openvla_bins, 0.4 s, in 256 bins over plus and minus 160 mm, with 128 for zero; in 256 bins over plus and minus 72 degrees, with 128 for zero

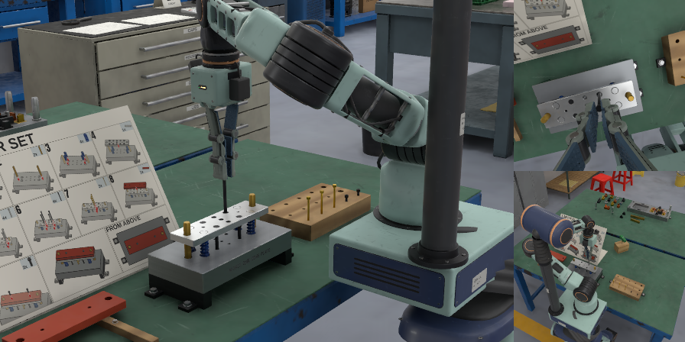R -58 -8 1510, 2 95 32, 63 -26 73, 8. Base. Camera 1484, -1 -95 -32

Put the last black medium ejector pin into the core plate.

128 131 129 128 128 128 1 128 128 128
